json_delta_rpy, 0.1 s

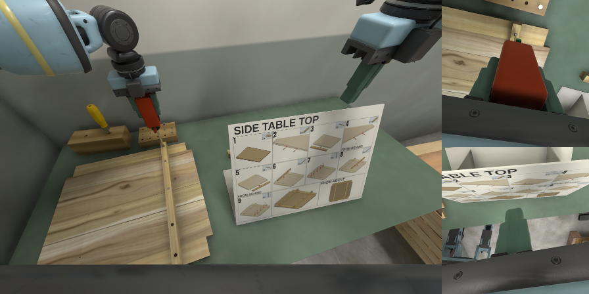R 462 -246 344, 1 0 -100, 34 -94 1, 0. L 586 217 210, 0 0 -100, 27 -96 0, 42. Base. Head 0 50. Camera 190 0 515, 64 0 -77, 0 -100 0

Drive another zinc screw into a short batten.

{"left": {"grip": 0.29}}
